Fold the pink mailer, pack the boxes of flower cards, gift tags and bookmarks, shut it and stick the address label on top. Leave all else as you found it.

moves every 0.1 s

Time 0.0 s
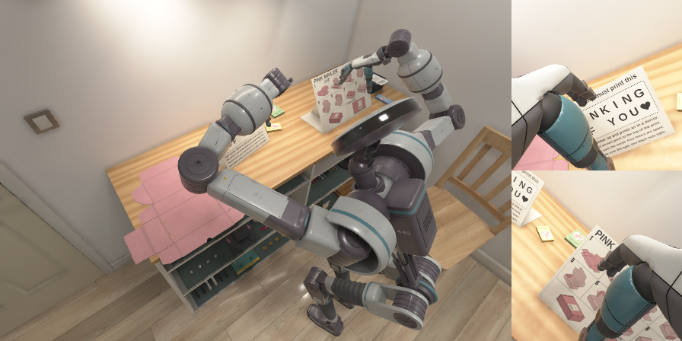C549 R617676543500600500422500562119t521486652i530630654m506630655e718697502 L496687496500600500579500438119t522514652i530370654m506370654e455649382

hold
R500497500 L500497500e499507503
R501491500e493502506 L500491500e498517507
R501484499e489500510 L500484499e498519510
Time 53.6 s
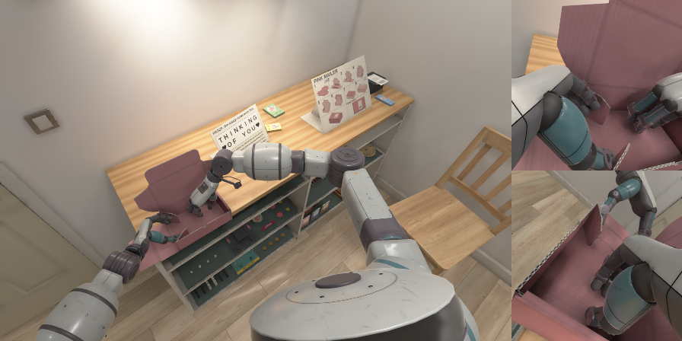C549 R441741408491599508420498439025t520536652i529581654m506580653e575676409 L413733380562564545558501418071t522487653i530396655m506396654e376675225

Rt501506499i501495499 L458500467500496499500t500502500
R503518501t501502500i501498500m500501500 L472501464500492499500t499501500
Rt501500500i501499500m500502500 L486503463500490499500
Rt501499501 L493504463501489499500
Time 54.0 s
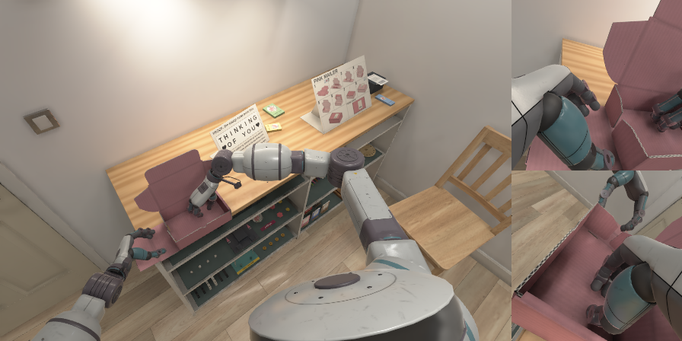C549 R441741408491599507420498440024t521537652i529581653m506581654e575676409 L402732364557563552567500426072t522488653i530396655m505396654e377673208

Rt501498501i501500501 L499506464501488499500
L504508465501487498500
Rt501498501 L507509467501487498500
L511512469501487499500
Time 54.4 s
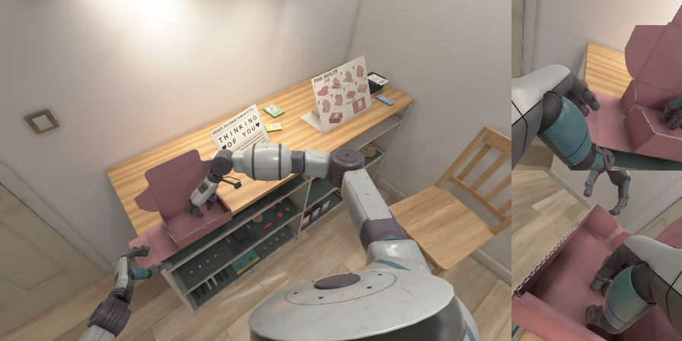C549 R441741408491599507420497440024t521537652i529581654m506582654e575676409 L404735350548561563580500439072t521488653i530396655m505396654e383678190

Rt501497501 L515514470501488499500
Rm500501501 L518515471502488498500
Rt501496501i500501501 L518515471502488498500
L517514474501489499500
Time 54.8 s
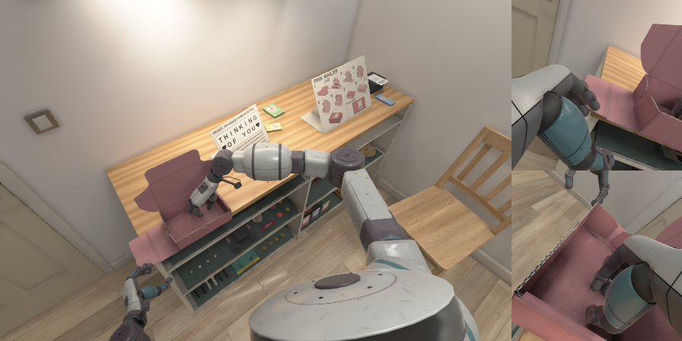C549 R441741407491599507420497440025t521537652i529581654m506583655e575676409 L410739337537559572589500454072t521488653i530396655m505396654e388681179

L510510485500493499500
L504506496
hold
Ri501502501
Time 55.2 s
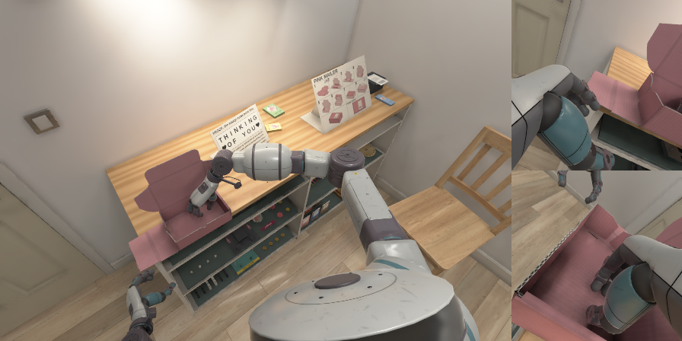C549 R441741407491599507421497439025t520536652i529581654m506583655e575676409 L412741334534559574591500458072t521488653i530396655m505396654e389681177

L499502502500500500500
hold
L500508504
L500519508
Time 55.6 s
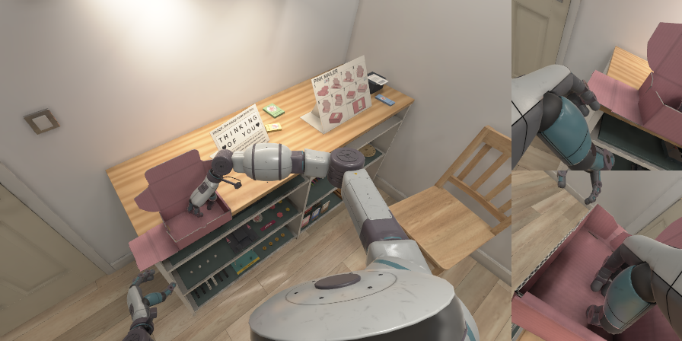C549 R441741407491599507421497439025t520536652i529581654m506583655e575676409 L413743335534558574591500458072t521488653i530396655m505396654e389682177

Rt501496501 L501527513e500521514
L502527518
L505521523
L509514528
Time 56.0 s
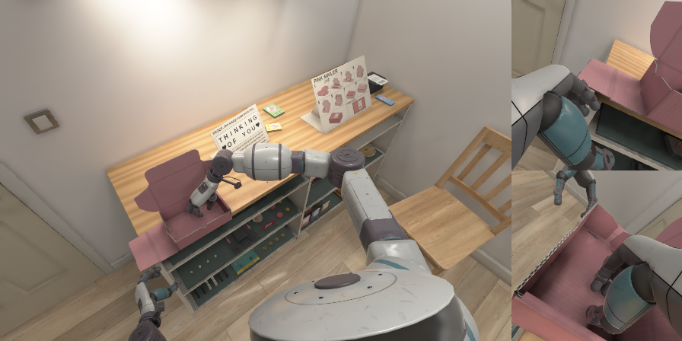C549 R441741407491599507420497439025t520536652i529580654m506583655e575676409 L414752342534558574591500458072t521488653i530396655m505396654e389692184

L510508529
L509504527
R503518501 L506498519
L503488511e495497510
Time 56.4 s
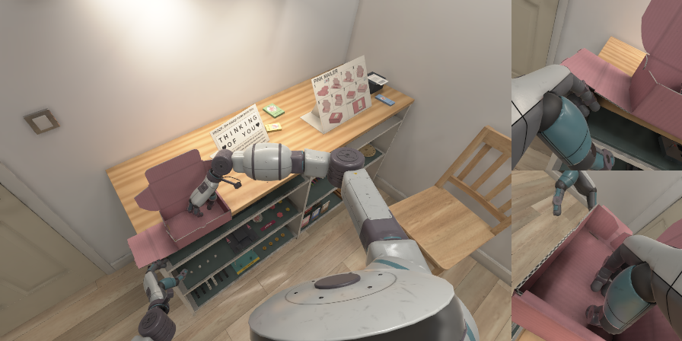C549 R441741408491599507420497440025t521536652i529580654m506583655e575676409 L418752350533558574591500459071t521488653i529397655m505396654e389701192

L499480507499500503500
L496474507499499506500i501498499m501498501
L496472510500497511500i501497499m502496501
L499473514500495517500i501496499m502494501
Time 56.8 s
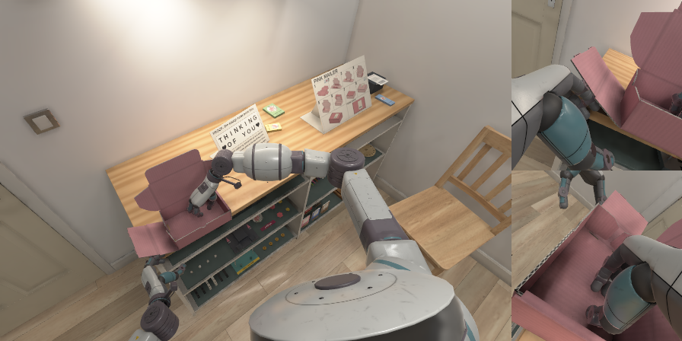C549 R441741408491599508420497440025t521536652i529580654m506583655e575676409 L417742352524561575592510463070t521488653i530397654m506399654e388699195

L503476519500495520500i501497500m502490501
L509482519500494521500i501498500m500498500e502523534
L512487518501493521500m499501500e505526537
L513490518501493521500
